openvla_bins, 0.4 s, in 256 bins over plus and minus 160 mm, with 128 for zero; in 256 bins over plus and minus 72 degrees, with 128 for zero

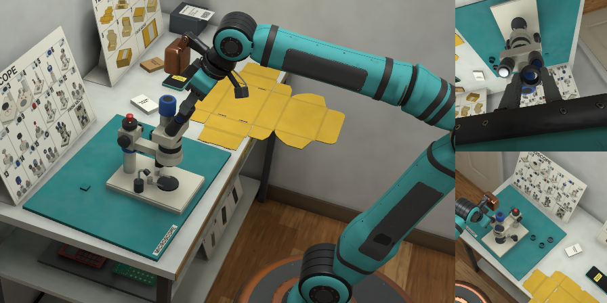R -91 -108 1481, -48 60 64, -36 53 -77, 31. Camera 1158, 10 -78 -62

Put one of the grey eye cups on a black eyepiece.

122 137 134 128 128 129 0
